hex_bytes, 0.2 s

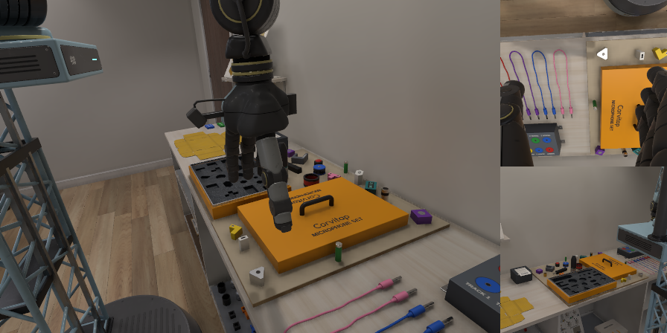R 1 220 422, 0 100 0, -28 0 96, 152, tips 0 -92 176, 30 90 178, 0 90 178, -30 90 178. Base. Camera 1242, -3 39 92, 100 9 0

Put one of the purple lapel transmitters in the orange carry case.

8008008008008008000008008008008008008008008008008008008009F37F676F
